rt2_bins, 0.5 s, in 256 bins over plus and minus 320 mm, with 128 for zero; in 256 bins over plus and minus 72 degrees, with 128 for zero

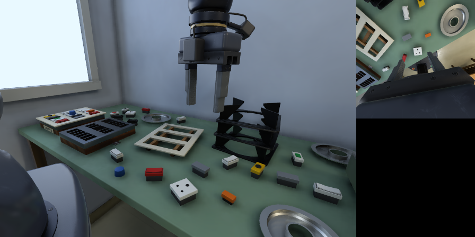R 409 5 1009, 0 0 -100, 10 -99 0, 63. Base. Camera 181 -241 1085, 53 79 -32, 83 -56 1

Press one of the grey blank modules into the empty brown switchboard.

0 140 140 80 128 128 137 108 128 128 128
